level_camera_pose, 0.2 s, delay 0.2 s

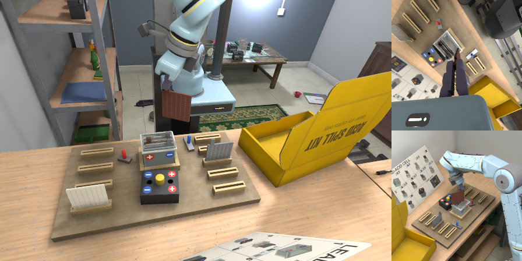R -46 257 488, -30 95 7, 22 0 97, 4. Camera 513, 5 63 77, 100 -8 0
R488564372470595507522500597004

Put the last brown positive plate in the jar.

R478567365470595493478500598000
